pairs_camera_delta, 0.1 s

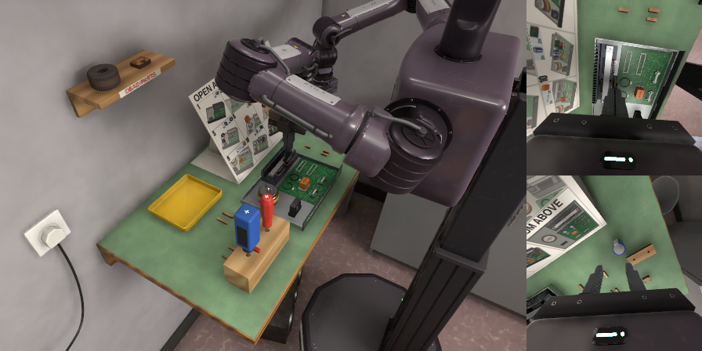R 192 -224 1303, 1 73 69, 85 -37 38, 41. L 73 -87 1091, 0 73 68, 88 32 -35, 1. Base. Camera 804, -1 -72 -69

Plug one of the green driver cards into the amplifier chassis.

R: position x=-5 y=-20 z=+19 rotation rx=+0.4 ry=+0.3 rz=+0.2 | L: position x=+38 y=-2 z=+28 rotation rx=+0.4 ry=+2.2 rz=+1.4 grip=-1 | base forward=+0 left=+0 turn_left=+0.0
